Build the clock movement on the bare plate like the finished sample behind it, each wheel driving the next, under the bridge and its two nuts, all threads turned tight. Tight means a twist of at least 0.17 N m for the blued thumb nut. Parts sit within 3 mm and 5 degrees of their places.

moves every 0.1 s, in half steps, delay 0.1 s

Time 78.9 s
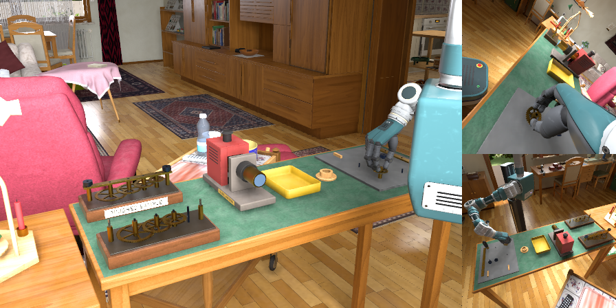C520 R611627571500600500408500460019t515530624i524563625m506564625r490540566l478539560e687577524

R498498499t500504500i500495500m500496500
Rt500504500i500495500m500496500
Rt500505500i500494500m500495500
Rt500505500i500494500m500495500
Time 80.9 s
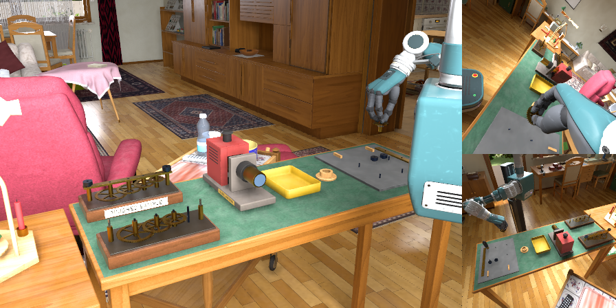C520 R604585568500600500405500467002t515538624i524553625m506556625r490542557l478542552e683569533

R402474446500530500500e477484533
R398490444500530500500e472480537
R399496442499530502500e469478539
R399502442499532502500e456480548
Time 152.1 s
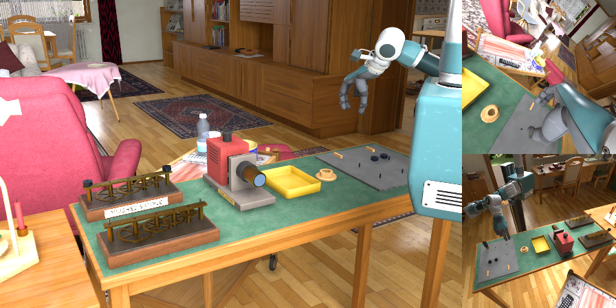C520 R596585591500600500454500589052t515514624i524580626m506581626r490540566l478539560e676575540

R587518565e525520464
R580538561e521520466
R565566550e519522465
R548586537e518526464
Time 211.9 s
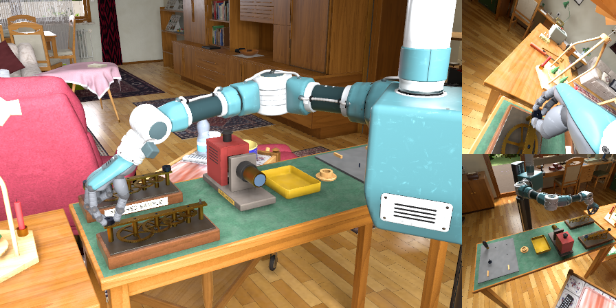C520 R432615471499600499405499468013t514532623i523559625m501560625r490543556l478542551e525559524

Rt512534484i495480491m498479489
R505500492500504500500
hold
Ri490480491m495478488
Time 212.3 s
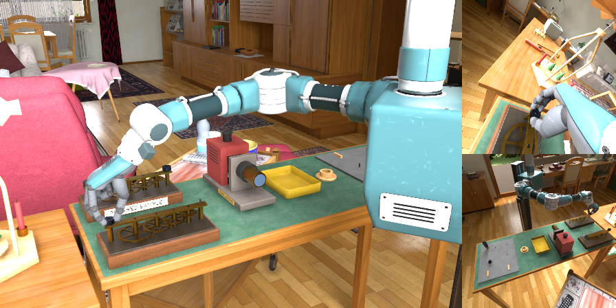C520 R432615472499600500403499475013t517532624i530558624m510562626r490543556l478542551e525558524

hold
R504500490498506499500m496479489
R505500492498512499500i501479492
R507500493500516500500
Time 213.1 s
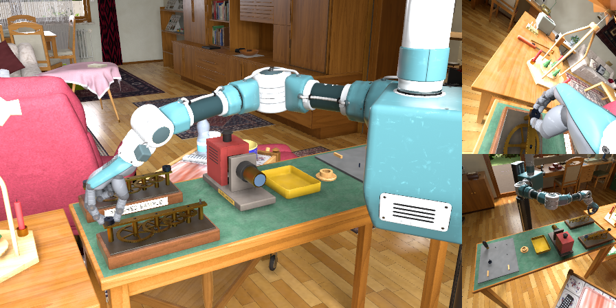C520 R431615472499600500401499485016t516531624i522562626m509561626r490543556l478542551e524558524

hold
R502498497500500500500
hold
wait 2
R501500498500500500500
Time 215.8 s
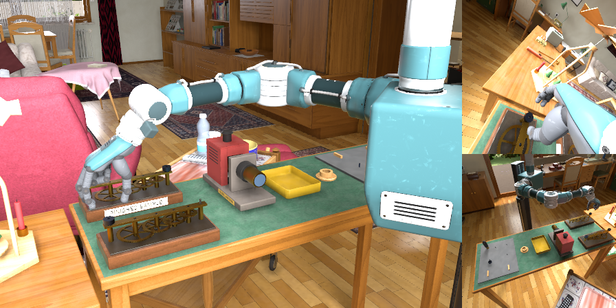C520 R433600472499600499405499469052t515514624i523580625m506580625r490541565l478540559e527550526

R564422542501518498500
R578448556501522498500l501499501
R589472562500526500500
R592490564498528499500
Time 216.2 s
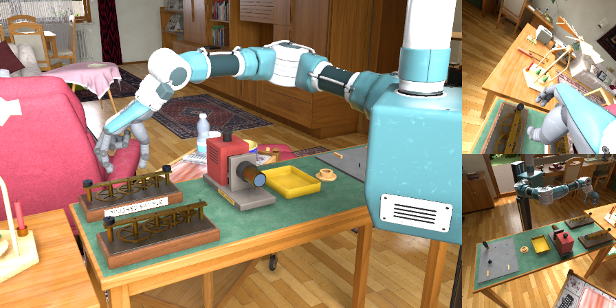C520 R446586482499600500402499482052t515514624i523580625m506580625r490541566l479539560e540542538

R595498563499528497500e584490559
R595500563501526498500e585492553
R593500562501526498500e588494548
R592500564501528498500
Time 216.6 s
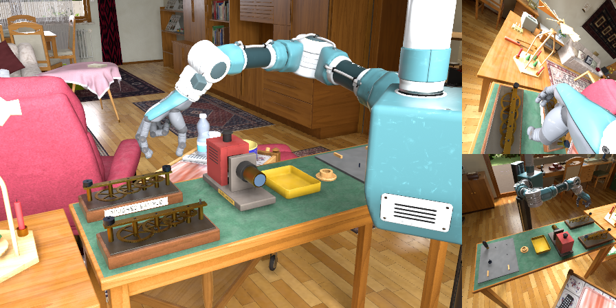C520 R465585495499600500400499501052t515514624i523580625m506580625r490541566l479539560e557541549

R594502565501528498500
R594500565501528498500
R594500565501528498500
R592500564499528497500e601512523
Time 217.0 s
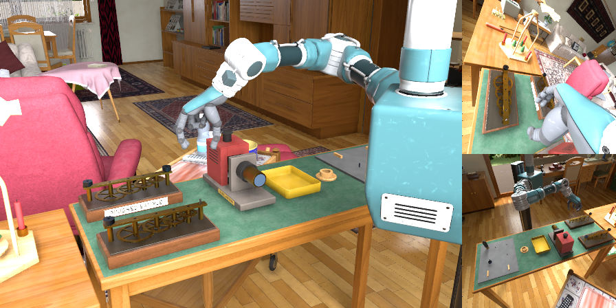C520 R484584509498600500402498521052t515514624i523580625m506580625r490541566l479539560e577543556

R592500564499528497500e604516518
R592500564501528498500e606522511
R592500564501526498500e606530504
R592500564501526498500e608528496
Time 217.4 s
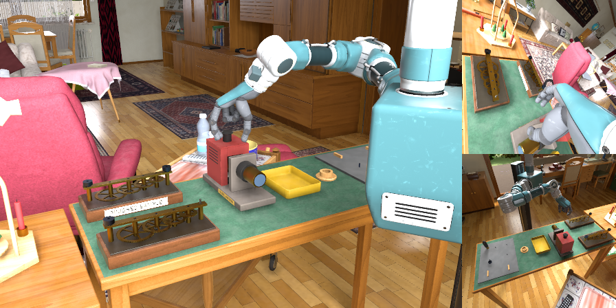C520 R501585520499600500407499538052t515514624i523580625m506580625r490541566l479539560e593545558

R594498565501528498500
R595498563501528498500
R592498564501528498500
R592498564501528498500
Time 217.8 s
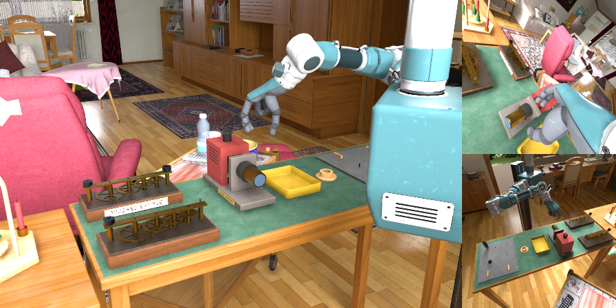C520 R522584535499600500418499557052t515514624i523580625m506580625r490541566l479539560e620554555

R591498566501528498500
R592498564501526498500
R592500564501526498500
R592500564501528498500e576548450
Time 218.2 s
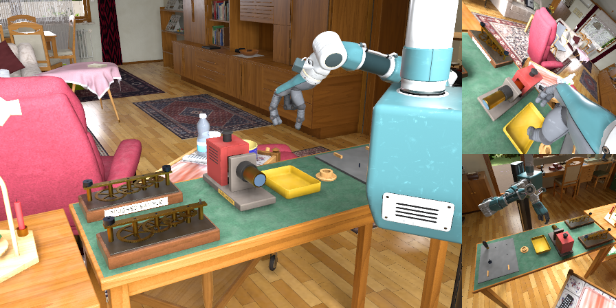C520 R541584549499600500430499571052t515514624i523580625m506580625r490541566l479539560e638563547

R592498564500528500500
R591498566500528500500
R591498566501528498500
R592498564501528498500e547532451
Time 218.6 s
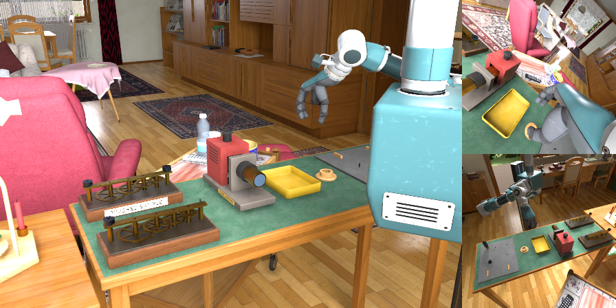C520 R558584561499600500443500582052t515514624i523580625m506580625r490541566l479539560e648570539

R592498564501528498500e540530454
R591498566503528499500e534526457
R591498566501528498500e528518463
R591498566501528498500e522516469
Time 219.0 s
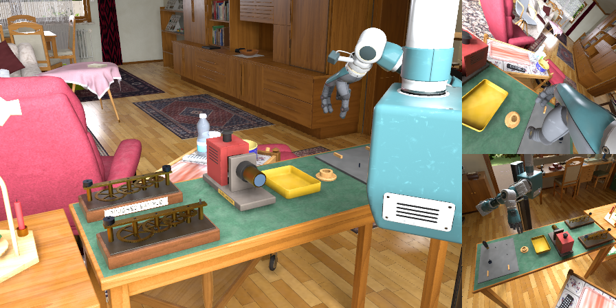C520 R577584574499600500460500592052t515514624i523580625m506580625r490541566l479539560e656575530

R591498566501528498500
R591498566503528499500
R591498566502528501500
R591498566500528500500e506504490
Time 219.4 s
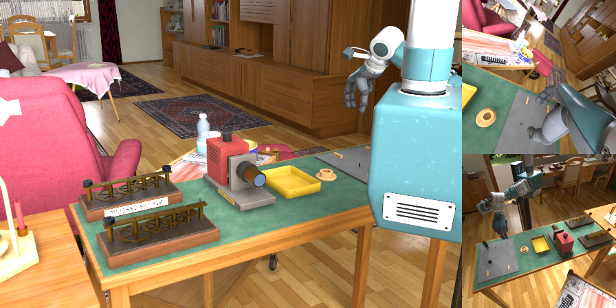C520 R598584590500600500481500598052t515514624i523580625m506580625r490541566l479539560e661577523

R591500566501528498500e503502495
R589508565501528498500e503502495
R588522564503526499500e504500493
R577546557501524498500e507504488
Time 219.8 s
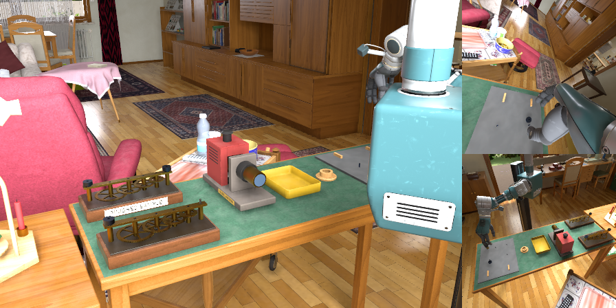C520 R615585601500600500498500600052t515514624i523580625m506580625r490541566l479539560e662578522

R563574546501520498500e508514484
R542596531501514498500e508522479
R523608516503508499500e508526476
R507610507e506528475
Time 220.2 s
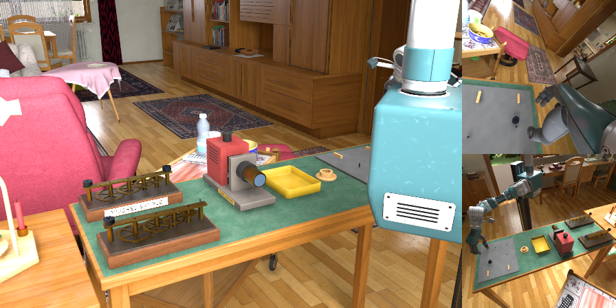C520 R629601612500600500513500599052t515514624i523580625m506580625r490541566l479539560e664581517

R500604500e501530479
R497586498
R497560498
R497532498
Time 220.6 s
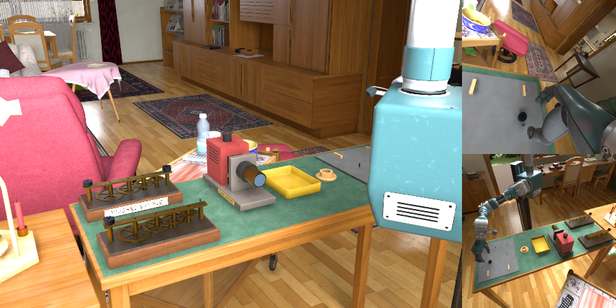C520 R630619612500600501514499599052t515514624i523580625m506580625r490541566l479539560e664585514

R497512498
R498502499
hold
hold
hold
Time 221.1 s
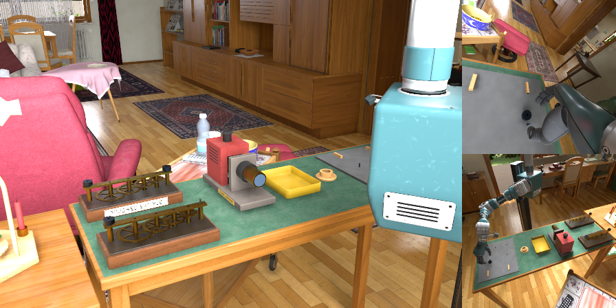C520 R630623612500600501513499599052t515513624i523580625m506580625r490541566l479539560e664586514

hold
hold
R496498500
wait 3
R493510500499500502500t500505500i500495500m500495500
R489522503497500501500
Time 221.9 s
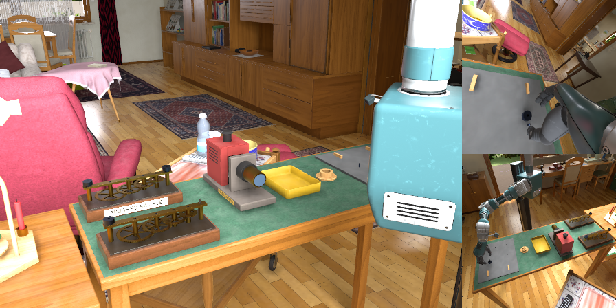C520 R629623613500600501513499599052t515514624i523580625m506580625r490541566l479539560e664586514

R490534505i500495500m500495500
R492536505t500504500i500495500m500495500
R494530501i500495500m500495500e493514503
R497520498t500503500i500495500m500495500
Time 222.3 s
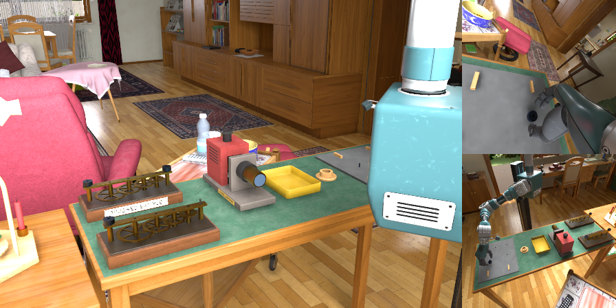C520 R628629614500600499513501599041t515518624i523574625m506574625r490541566l479539560e663587515

R499510497t500503500i500495500m500495500
R499504497t500504500i500495500m500495500
R498500499i500495500m500495500
Rt500504500i500495500m500495500
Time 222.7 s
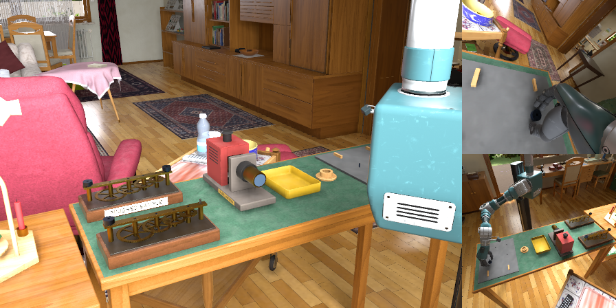C520 R628632613500600500513500599030t515522624i523568626m506567625r490541566l479539560e663588515

Rt500504500i500495500m500495500
Rt500504500i500494500m500495500
Rt500504500i500494500m500495500
Rt500499500i500494500m500500499
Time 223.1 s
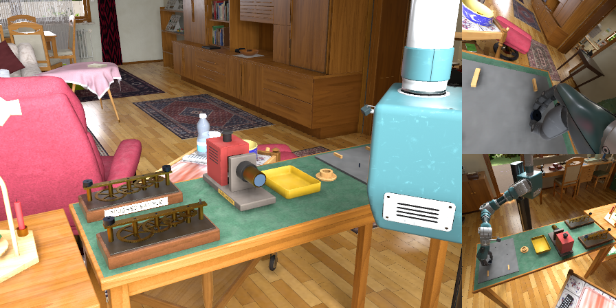C520 R628632614500600500513500599020t515526624i524561626m506561626r490541566l479539560e663588515

Rt500504499i500498499m500499499l500500499
Rt500509498i499498498m500497498r500500498l500500498
Rt500508498m500497499r500500497l501500497
hold
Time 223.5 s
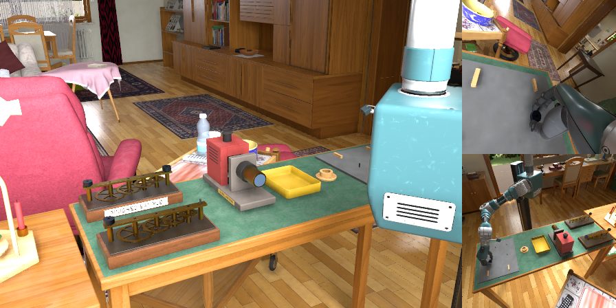C520 R627632614500600500513500599018t515527624i524560625m506561625r490541565l479539559e663588515

Rt500506499i500497499r500500497l501500497
R498492499m500496499r500500497
R498480499l500500498
R498456499i499496499r500501497l500501498
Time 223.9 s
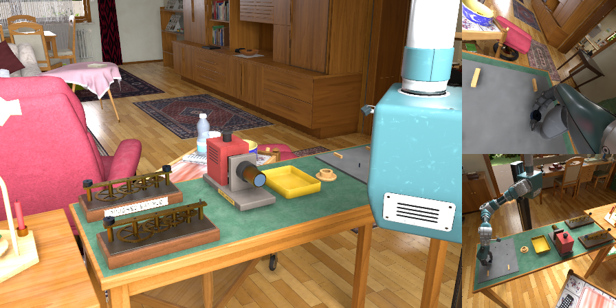C520 R628632614500600500514500599018t515527624i524560625m506561625r490540562l479539556e663588515

R499428497t501507499
R498404496500498500500e498480515
R497392498r499501498l500501499e495478520
R495388497t500508498l500501499e494472525
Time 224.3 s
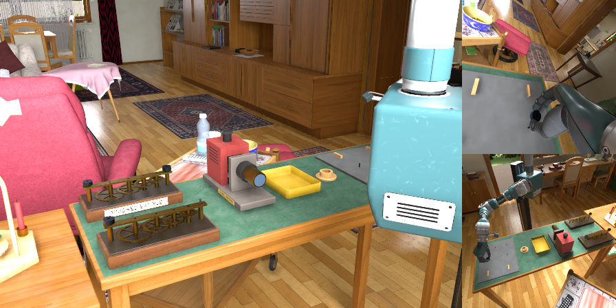C520 R627616613500600500513500599018t516527625i524560625m506560625r491541559l479540554e663584517

R491388492500496500500t500509498m500496498l500501499e493470526
R477394481500490500500r500501498l500501498e491476525
R461404469500482500500e491480523
R441424454498474499500e492488516
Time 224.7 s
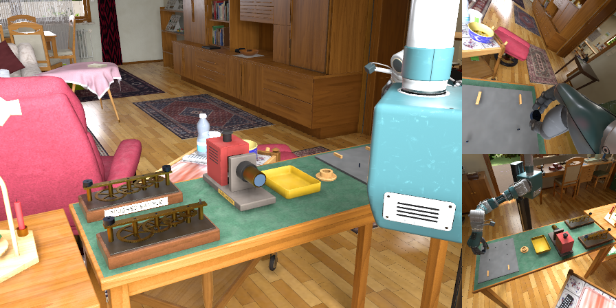C520 R625595611499600500508500600018t516527624i524560625m506561625r490542557l478541552e662579521

R428448441498468499500e495496508
R418472435500464500500e495504504
R417488432500462500500
R416498431500460500500
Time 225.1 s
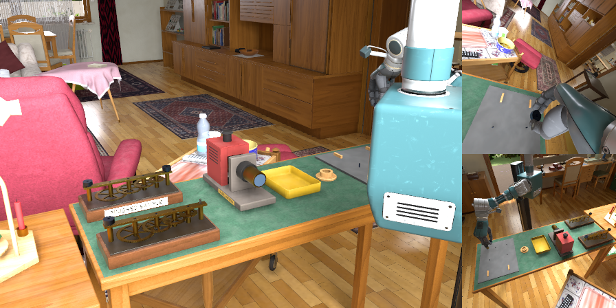C520 R610585600500600500486500599018t516527624i524560625m506561625r490542556l478542551e661579522

R416502431499460502500
R415502433499460502500e493506507
R415502433499462502500e491506511
R415500433499462502500e488502516
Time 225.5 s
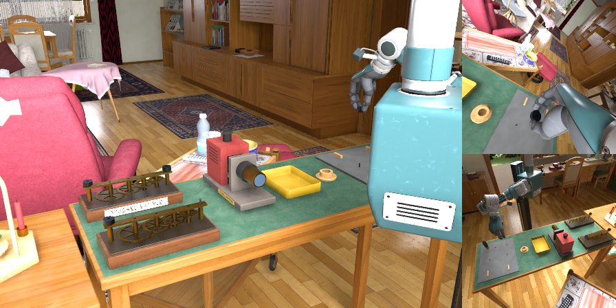C520 R595585588500600500462500593018t516527624i524560625m506561625r490542556l478542551e661579522

R416500431497462501500e485496521
R417500432498460499500e482494524
R417500432500460500500e479490527
R416500431499462502500e480488528
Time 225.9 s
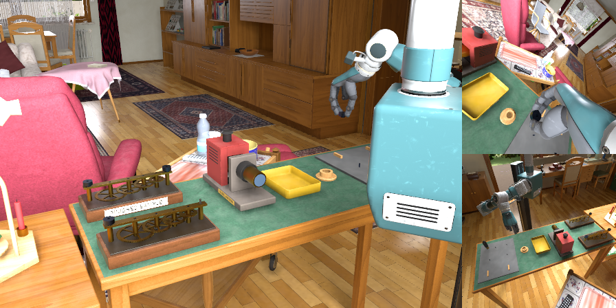C520 R578585575500600500439500579018t516527624i524560625m506561625r490542556l478542551e658579527

R416500431499462502500e478484531
R417500432499462502500e468480537
R416500434500460500500
R416500434499460502500
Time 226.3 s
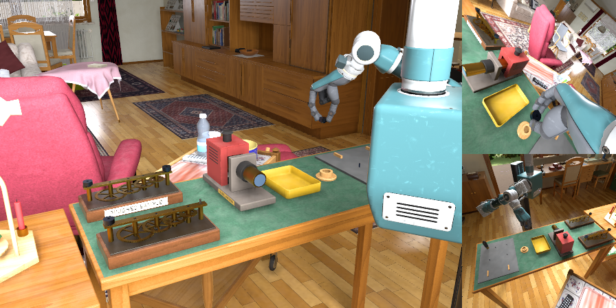C520 R559585560500600500418500557018t516527624i524560625m506561625r490542556l478542551e651574536

R417500432499462502500
R418500431499462502500
R418500431500462500500
R417500432500462500500
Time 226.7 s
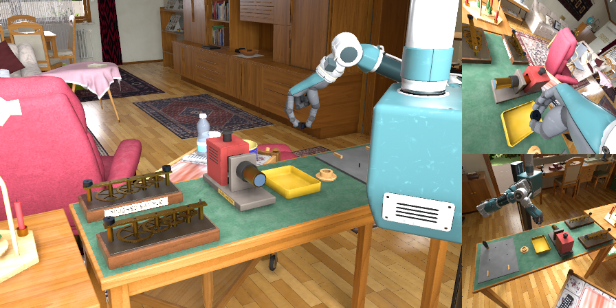C520 R542586547500600500405500532018t516527624i524560625m506561625r490542556l478542551e640565545

R417498432499462502500
R419500433499462502500
R419500433499462502500
R419500433499462502500
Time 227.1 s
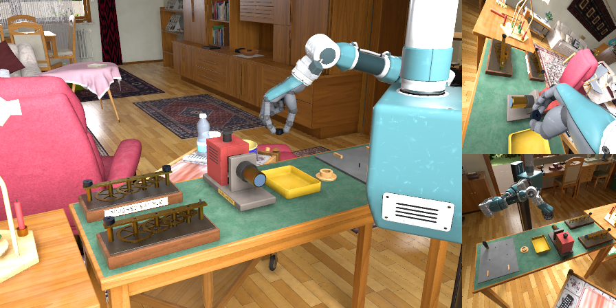C520 R527586535500600500400500509018t516527624i524560625m506561625r490542556l478542551e629558552

R417498432501462503500e408456523
R420498432501460503500e410454517
R420496432501462503500
R420500432499462502500
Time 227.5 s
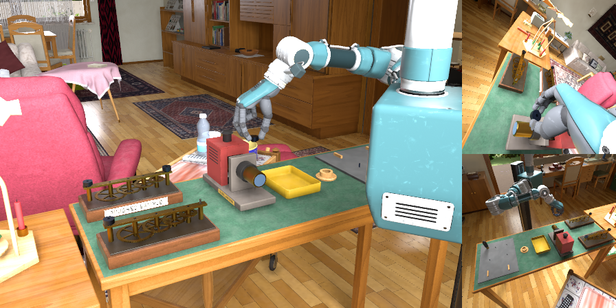C520 R510586522500600500402500482018t516527624i524560625m506561625r490542556l478542551e609549557

R417500432499462502500
R419506433500462500500
R419516433499462502500
R426538438499464502500e402500484
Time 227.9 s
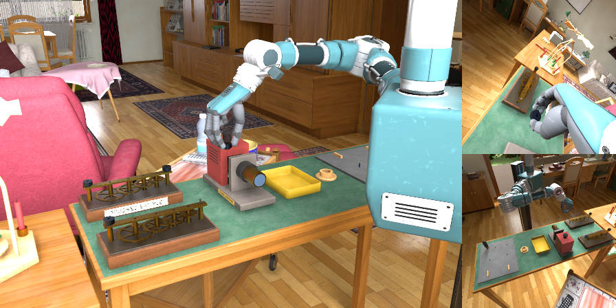C520 R493586509500600500410500456018t516527624i524560625m506561625r490542556l478542551e587543558

R437564447501470503500e412518483
R454584460501478503500e435534488
R475592475499488502500e459542494
R490580489499494502500e480532497
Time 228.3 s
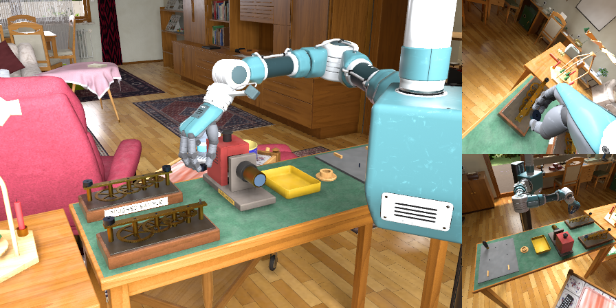C520 R479598498500600500422500438018t516527624i524560625m506561625r490542556l478542551e569546554

R498556496e493524500
R501532498
hold
hold
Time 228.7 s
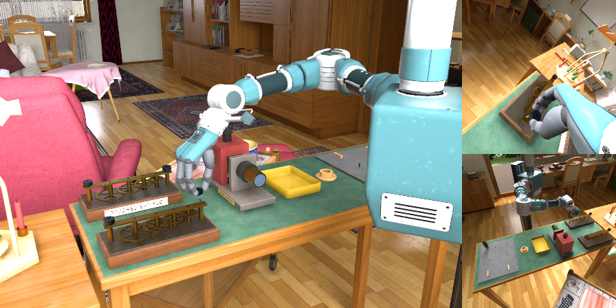C520 R478611497500600499424499435018t516527624i524560625m506561625r490542556l478542551e566551554

hold
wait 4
R503500495
hold
hold
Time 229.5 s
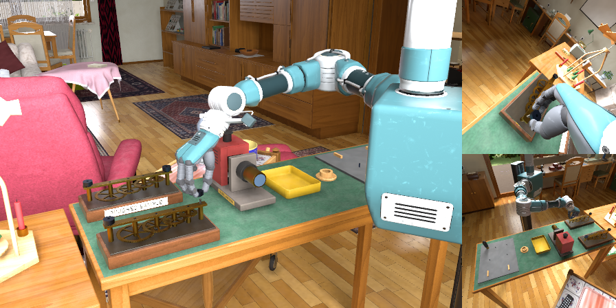C520 R478611497500600499424499436018t516527624i524560625m506561625r490542556l478542551e566551554

hold
R502498497
R505496492
R506496490
R505498492
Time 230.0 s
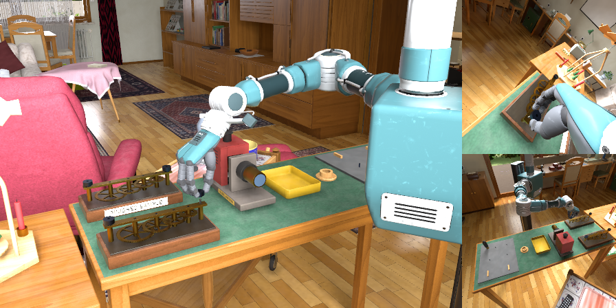C520 R479611496500600499424499436018t516527624i524560625m506561625r490542556l478542551e566551554

R503502495
R502506497
R502510497
R500510496
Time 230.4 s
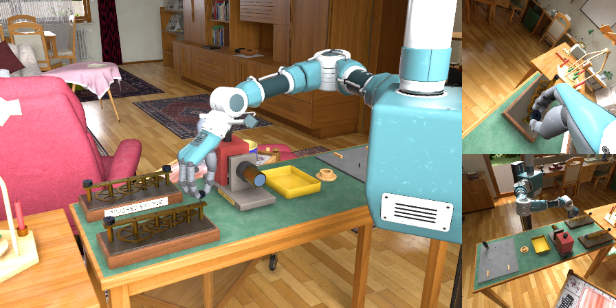C520 R479612496500600499424499436018t516527624i524560625m506560625r490542556l478542551e566551554

R500510496
R501510498
R501512498
R501512498
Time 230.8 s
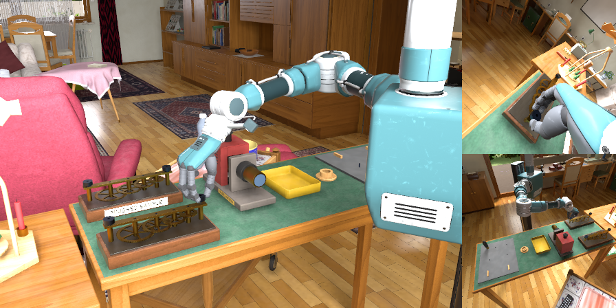C520 R479614496500600499424499436018t516527624i524560625m506561625r490542556l478542551e566553554

R500510496
R502498497
hold
Rt501509498i500498500m499495499
